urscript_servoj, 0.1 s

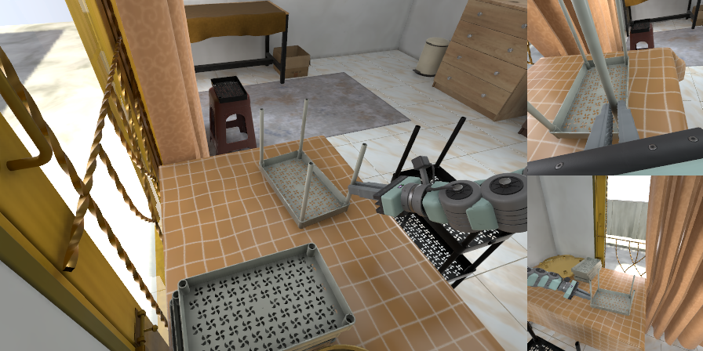R joints -6 -9 -5 23 -77 -22 110, 305 -215 99, 27 -82 -50, -95 -32 0, 11. Torso joints 474. Base. Camera 706 191 614, -24 -70 -68, -95 32 1
servoj([-0.1120, -0.1634, -0.0927, 0.3950, -1.3522, -0.3890, 1.9115])
rq_move(230)
set_torso([0.474])
set_base([0.000, 0.000, 0.0000])

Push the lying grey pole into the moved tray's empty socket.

servoj([-0.1088, -0.1628, -0.0909, 0.3930, -1.3469, -0.3878, 1.9133])
rq_move(255)
set_base([0.000, 0.000, -0.0005])
